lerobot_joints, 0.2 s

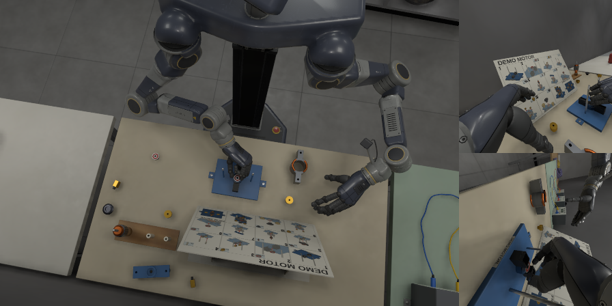R joints 55 36 -116 126 2 -60 -20, 371 11 912, 68 -5 -73, 10 100 2, 10, tips 15 28 124, 15 64 126, 7 43 74, -10 40 66, -22 39 59. L joints 104 62 -86 104 119 -63 -27, 396 285 1012, 6 -62 -78, -88 33 -33, 96, tips 15 12 123, 21 -106 124, 4 -106 125, -13 -107 122, -28 -104 102. Torso joints 590. Base. Camera 600 30 2010, -27 -5 -96, -17 99 -1
{"right_j1.pos": 55.5, "right_j2.pos": 35.7, "right_j3.pos": -115.6, "right_j4.pos": 126.4, "right_j5.pos": 2.4, "right_j6.pos": -59.8, "right_j7.pos": -19.6, "right_grip.pos": 10, "right_thumb_x.pos": 15.3, "right_thumb_y.pos": 28.4, "right_thumb_z.pos": 124.2, "right_index_x.pos": 15.3, "right_index_y.pos": 63.5, "right_index_z.pos": 125.7, "right_middle_x.pos": 6.6, "right_middle_y.pos": 43.1, "right_middle_z.pos": 73.9, "right_ring_x.pos": -10.0, "right_ring_y.pos": 40.4, "right_ring_z.pos": 66.3, "right_little_x.pos": -21.7, "right_little_y.pos": 38.9, "right_little_z.pos": 59.5, "left_j1.pos": 104.3, "left_j2.pos": 62.4, "left_j3.pos": -86.2, "left_j4.pos": 104.1, "left_j5.pos": 119.0, "left_j6.pos": -62.9, "left_j7.pos": -27.3, "left_grip.pos": 100, "left_thumb_x.pos": 15.0, "left_thumb_y.pos": 12.1, "left_thumb_z.pos": 123.1, "left_index_x.pos": 21.1, "left_index_y.pos": -105.7, "left_index_z.pos": 124.2, "left_middle_x.pos": 4.0, "left_middle_y.pos": -106.3, "left_middle_z.pos": 125.3, "left_ring_x.pos": -12.5, "left_ring_y.pos": -106.9, "left_ring_z.pos": 121.6, "left_little_x.pos": -28.1, "left_little_y.pos": -104.4, "left_little_z.pos": 102.2, "t1.pos": 589.7, "forward.pos": 0.0, "left.pos": 0.0, "turn_left.pos": 0.0}

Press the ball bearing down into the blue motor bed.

{"right_j1.pos": 55.5, "right_j2.pos": 35.7, "right_j3.pos": -115.6, "right_j4.pos": 126.4, "right_j5.pos": 2.3, "right_j6.pos": -59.7, "right_j7.pos": -19.5, "right_grip.pos": 5, "right_thumb_x.pos": 15.3, "right_thumb_y.pos": 31.8, "right_thumb_z.pos": 124.2, "right_index_x.pos": 16.3, "right_index_y.pos": 57.6, "right_index_z.pos": 125.7, "right_middle_x.pos": 6.6, "right_middle_y.pos": 43.2, "right_middle_z.pos": 74.1, "right_ring_x.pos": -10.0, "right_ring_y.pos": 40.5, "right_ring_z.pos": 66.3, "right_little_x.pos": -21.5, "right_little_y.pos": 38.8, "right_little_z.pos": 59.5, "left_j1.pos": 104.3, "left_j2.pos": 62.4, "left_j3.pos": -86.2, "left_j4.pos": 104.1, "left_j5.pos": 119.0, "left_j6.pos": -62.9, "left_j7.pos": -27.3, "left_grip.pos": 100, "left_thumb_x.pos": 15.0, "left_thumb_y.pos": 12.1, "left_thumb_z.pos": 123.1, "left_index_x.pos": 21.1, "left_index_y.pos": -105.7, "left_index_z.pos": 124.2, "left_middle_x.pos": 4.0, "left_middle_y.pos": -106.3, "left_middle_z.pos": 125.3, "left_ring_x.pos": -12.5, "left_ring_y.pos": -106.9, "left_ring_z.pos": 121.6, "left_little_x.pos": -28.2, "left_little_y.pos": -104.4, "left_little_z.pos": 102.2, "t1.pos": 589.7, "forward.pos": 0.0, "left.pos": 0.0, "turn_left.pos": 0.0}
